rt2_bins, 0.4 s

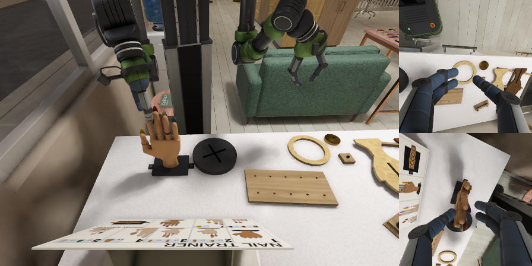R 464 -240 266, -6 -1 -100, -98 -18 7, 34, tips 0 -26 146, 12 25 147, -12 25 146. L 425 306 251, 6 20 -98, 26 94 21, 26, tips 0 22 145, 12 -21 147, -12 -21 147. Camera 920 -194 584, -70 16 -69, 26 97 -3

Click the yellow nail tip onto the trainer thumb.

0 105 96 135 128 128 128 186 128 128 128 128 128 128 128 128 128 128 128 128 128 128 128 202 128 128 128 128 128 128 128 128 128
